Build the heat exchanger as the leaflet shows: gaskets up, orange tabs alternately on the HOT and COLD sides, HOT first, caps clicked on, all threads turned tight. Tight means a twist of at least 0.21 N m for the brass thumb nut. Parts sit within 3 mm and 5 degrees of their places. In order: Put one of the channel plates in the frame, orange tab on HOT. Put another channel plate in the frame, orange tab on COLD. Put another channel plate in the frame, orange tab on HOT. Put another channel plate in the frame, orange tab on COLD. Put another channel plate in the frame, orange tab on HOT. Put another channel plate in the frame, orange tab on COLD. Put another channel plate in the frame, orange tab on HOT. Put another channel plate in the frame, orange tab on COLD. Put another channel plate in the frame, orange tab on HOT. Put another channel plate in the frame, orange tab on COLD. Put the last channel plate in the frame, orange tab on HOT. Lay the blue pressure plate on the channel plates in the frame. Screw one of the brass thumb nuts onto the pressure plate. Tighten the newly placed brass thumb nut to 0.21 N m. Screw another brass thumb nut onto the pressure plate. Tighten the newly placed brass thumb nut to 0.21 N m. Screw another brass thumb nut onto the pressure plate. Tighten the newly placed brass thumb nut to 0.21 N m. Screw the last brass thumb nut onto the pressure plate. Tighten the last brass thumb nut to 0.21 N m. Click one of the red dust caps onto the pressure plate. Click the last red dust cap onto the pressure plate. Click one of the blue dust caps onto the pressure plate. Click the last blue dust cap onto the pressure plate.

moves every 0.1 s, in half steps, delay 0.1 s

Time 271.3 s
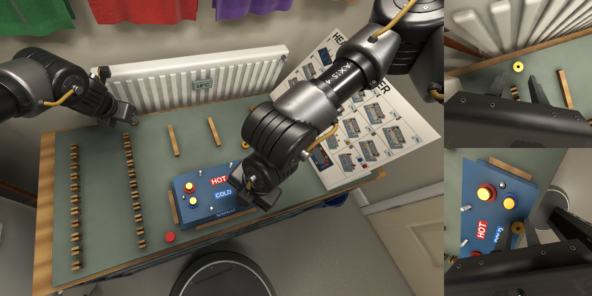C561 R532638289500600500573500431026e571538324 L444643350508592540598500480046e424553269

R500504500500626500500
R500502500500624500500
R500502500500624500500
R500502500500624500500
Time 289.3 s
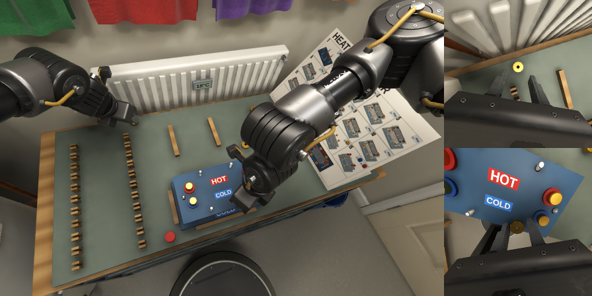C561 R532639289500600500561500579036e574545324 L444643350508592539598500480046e424553269

R500500500500384500500
R500500500500382500500
R500500500500382500500e494488499
R500500500500384500500
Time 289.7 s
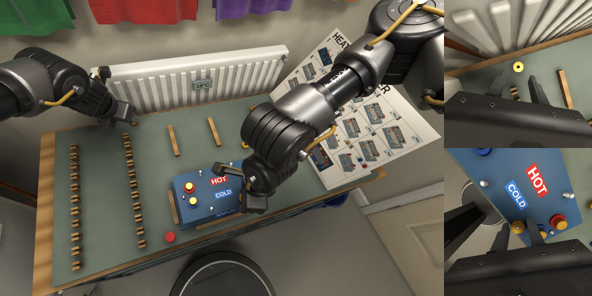C561 R532639289500600500494500600036e573543324 L444643350508592539598500480046e424552269

R500500500500382500500
R501498498500384500500e496486500
R500500500500382500500
R500500500500382500500
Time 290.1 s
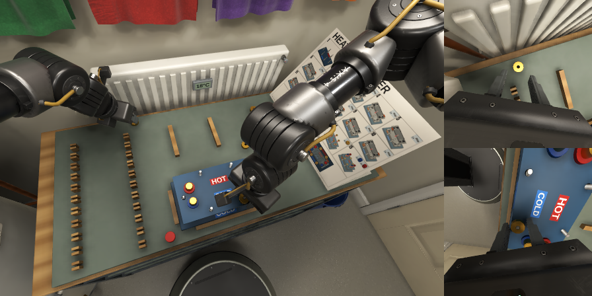C561 R532639289500600500426500567036e572541324 L444643350508592539598500480046e424552269

R500500500500382500500e494488499
R500498500500382500500
R500500500500382500500
R500498500500382500500e492482498
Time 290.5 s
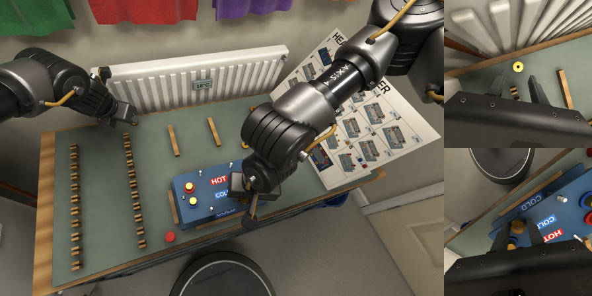C561 R532639289500600500400500495036e571538324 L444643350508592539598500480046e424553269

R501500498500384500500
R501500498500382500500
R501500498500384500500
R500500500499384502500e492484498
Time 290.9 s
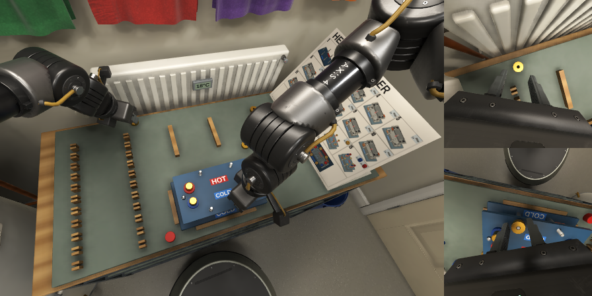C561 R532639289500600500433500426036e569536323 L444643350508592539598500480046e424553269

R500500500499384502500
R500500500500382500500
R500502500500382500500
R499498502500382500500
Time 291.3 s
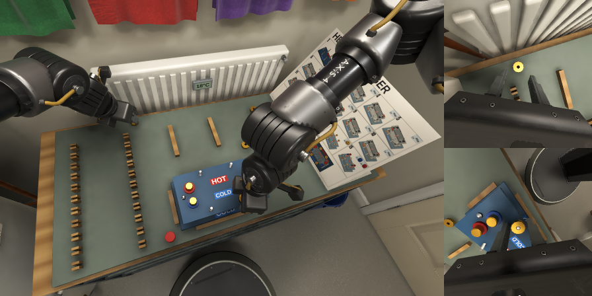C561 R532639289500600500505500400036e568533323 L444643350508592539598500480046e425552269

R500498500500382500500
R501498498500382500500e489486495
R500500500500384500500
R500500500500382500500
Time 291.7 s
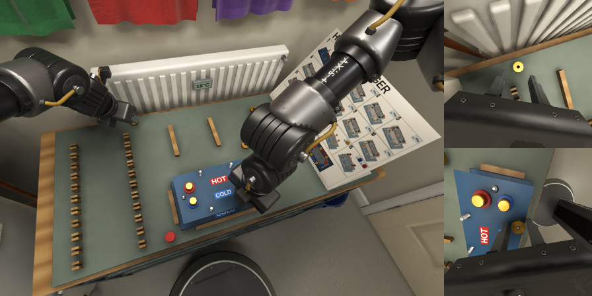C561 R532639289500600500574500433036e566531322 L444643350508592539598500480046e424552269

R500498500500382500500e507504504
R501500498500406500500
R502500501500450500500
R502500501500484500500
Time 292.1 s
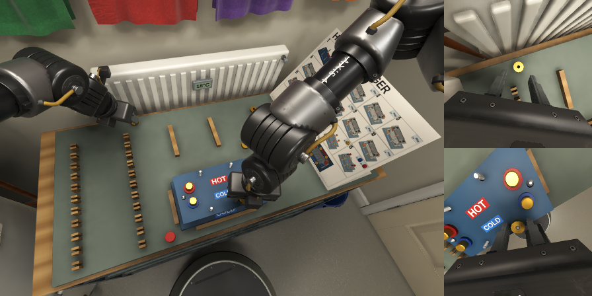C561 R532639289500600500600500501036e566531322 L444643350508592540598500480046e424553269

R500500500
R498500499500500500464
hold
hold
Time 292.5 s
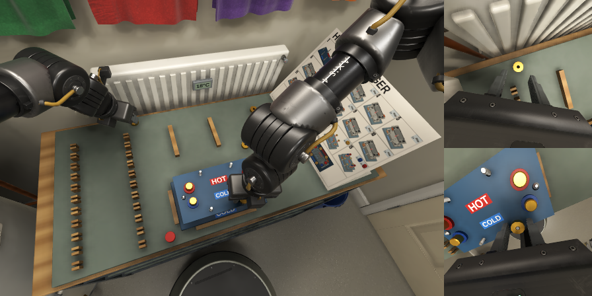C561 R532639289500600500600500509036e566531322 L444643350508592539598500480046e424553269

hold
hold
hold
R501500498500524500500
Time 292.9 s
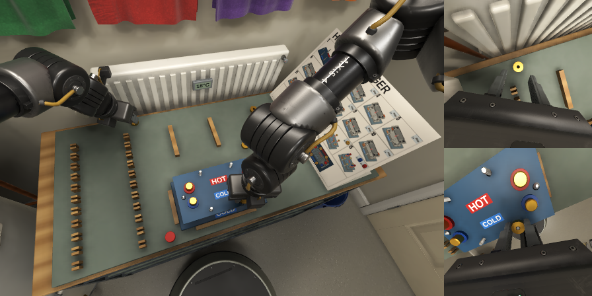C561 R532639289500600500600500509025e566531322 L444643350508592539598500480046e424553269

R501500498500566500500
R501500498500600500500
R501500498500614500500
R500500500500616500500
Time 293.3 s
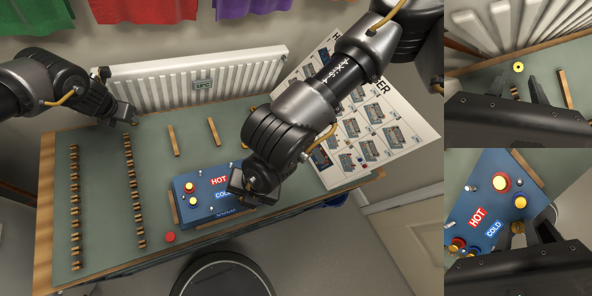C561 R532639289500600500593500464025e567532322 L444643350508592539598500480046e424553269

R500500500500618500500e510510503 Le500502500
R500500500500618500500
R500500500500618500500
R500500500500620500500
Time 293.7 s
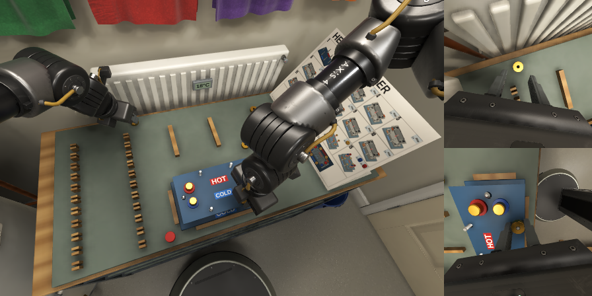C561 R532639289500600500541500409025e569535323 L444643350508592539598500480046e424553269

R500500500500618500500e505508503
R500500500500618500500
R500500500500618500500
R500500500500618500500
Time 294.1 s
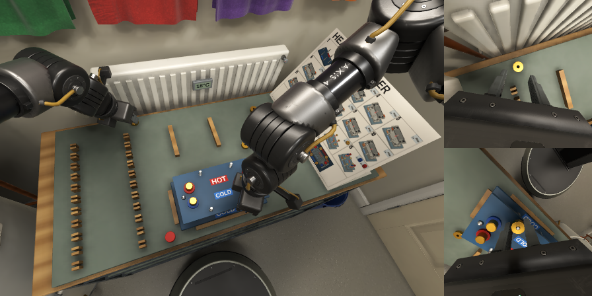C561 R532639289500600500464500407025e570537323 L444643350508592539598500480046e424553269

R500500500500616500500
R500500500500618500500e504510500
R502500501500618500500
R502500501500618500500
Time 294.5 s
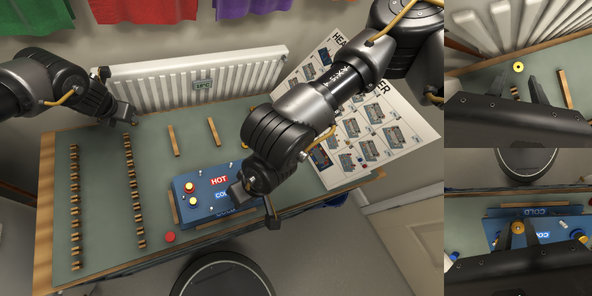C561 R532639289500600500409500459025e572540324 L444643350508592539598500480046e424553269

R502500501500618500500
R502500501500618500500e503510499
R502500501500616500500
R502500501500616500500
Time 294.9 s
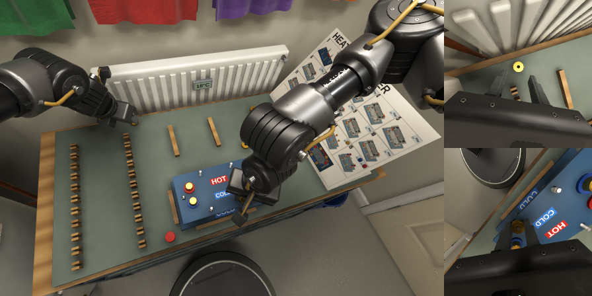C561 R532639289500600500407500536025e573542324 L444643350508592539598500480046e424553269

R502500501500618500500
R502500501500618500500e504510500
R502500501500618500500
R502500501500618500500e492486498
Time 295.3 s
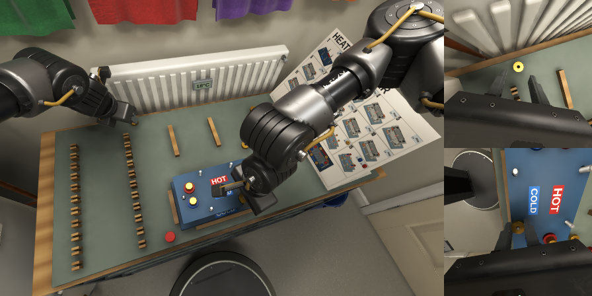C561 R532639289500600500460500592025e574545324 L444643350508592539598500480046e424553269

R502500501500618500500e495480502
R502500501500616500500
R502500501500618500500
R502500501500594500500
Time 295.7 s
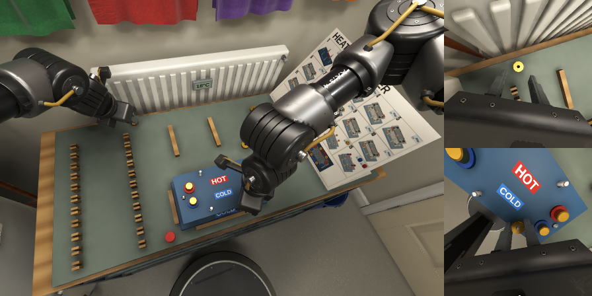C561 R532639289500600500536500593025e573543324 L444643350508592539598500480046e424553269

R503500499500552500500
hold
hold
R503500499500500500500
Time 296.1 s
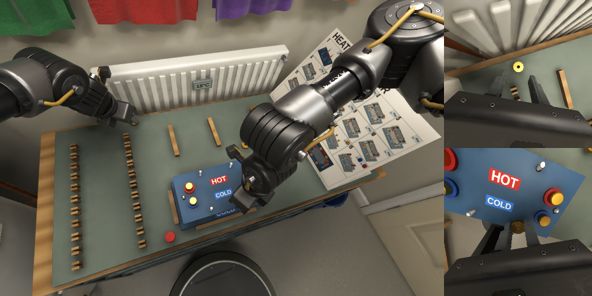C561 R532639289500600500564500577025e574545324 L444643350508592539598500480046e424553269

hold
hold
R503500499500500500511
hold
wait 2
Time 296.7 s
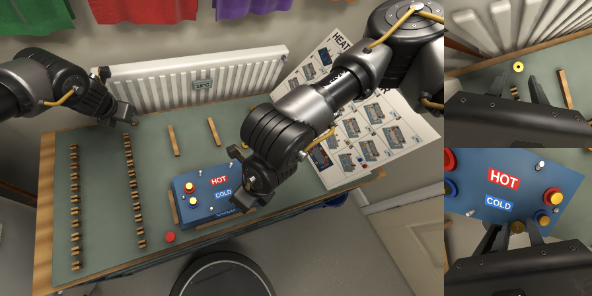C561 R532639289500600500565500576036e574545324 L444643350508592539598500480046e424553269

R500500500500492500500
R498500499500456500500e496490500
R500500500500414500500
R500500500500388500500
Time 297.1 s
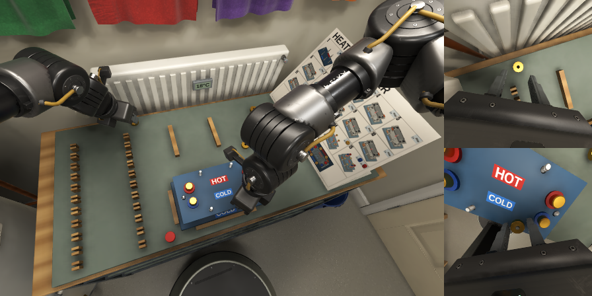C561 R532639289500600500551500586036e574544324 L444643350508592539598500480046e424553269

R500500500500382500500
R500498500500382500500e492486498
R500498500500384500500
R500500500500382500500
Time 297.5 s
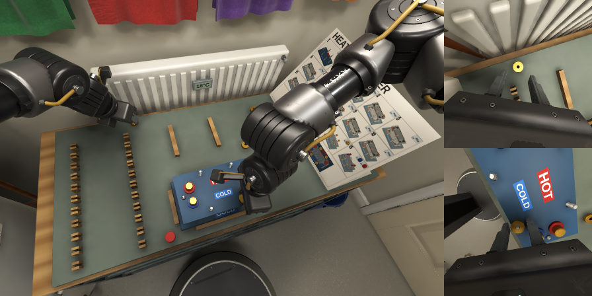C561 R532639289500600500475500597036e573542324 L444643350508592539598500480046e424553269

R498500499500384500500e490488497
R500500500500384500500
R500498500500382500500
R500500500500382500500e494486499
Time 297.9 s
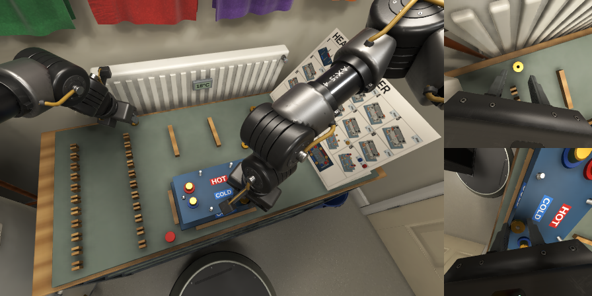C561 R532639289500600500414500551036e572540324 L444643350508592539598500480046e424553269

R500500500500384500500
R502500501500384500500
R500500500499382502500e494484499
R501500498499382502500
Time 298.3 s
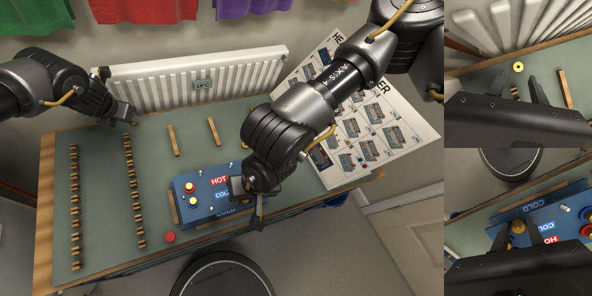C561 R532639289500600500403500475036e570537323 L444643350508592539598500480046e424553269

R501500498500384500500
R500498500500384500500
R500498500500382500500
R500500500500382500500e488482496
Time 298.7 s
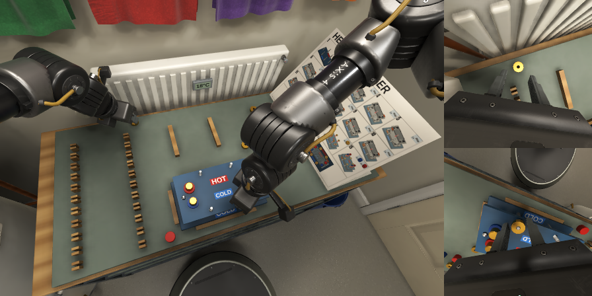C561 R532639289500600500449500414036e569535323 L444643350508592539598500480046e424553269

R501500498500390500500
R500500500500424500500
hold
hold
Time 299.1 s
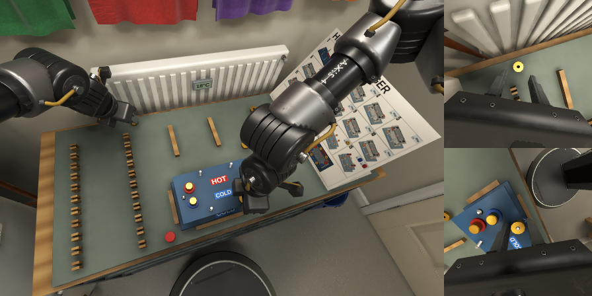C561 R532639289501600500508500400036e567532322 L444643350508592539598500480046e424553269

R500500500499500502464
hold
hold
hold
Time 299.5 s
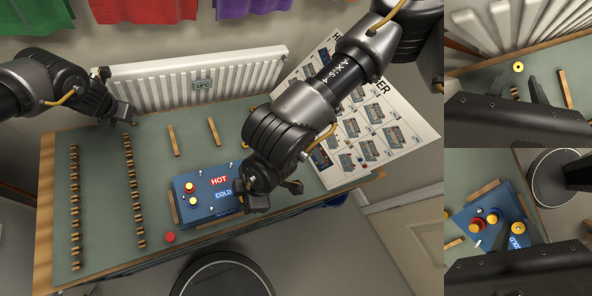C561 R532639289500600500509500400028e568532323 L444643350508592539598500480046e424553269

hold
hold
R500498500500508500500
R500498500500544500500
R500500500501586498500
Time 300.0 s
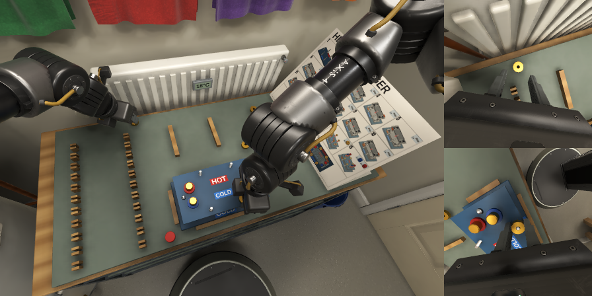C561 R532639289500600500505500400025e568532323 L444643350508592539598500480046e424553269

R500500500501612498500
R500500500500620500500e504510502
R500500500500620500500
R500500500500618500500
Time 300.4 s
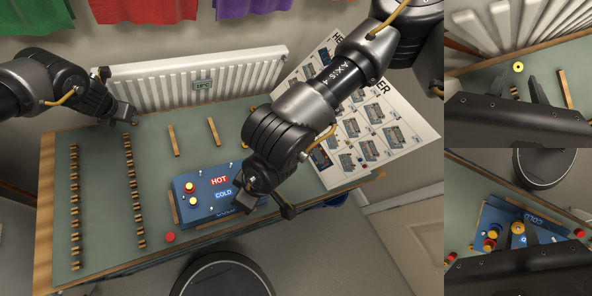C561 R532639289500600500437500422025e569535323 L444643350508592539598500480046e424553269

R501498503500618500500
R501498503500620500500
R501498503500622500500e506508501
R501498503500620500500
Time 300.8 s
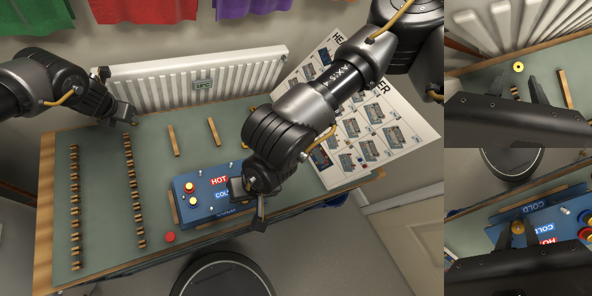C561 R532639289500600500400500491025e571538324 L444643350508592539598500480046e424553269

R502498501500620500500
R502498501500620500500
R502498501500620500500e504510500
R502498501498618499500
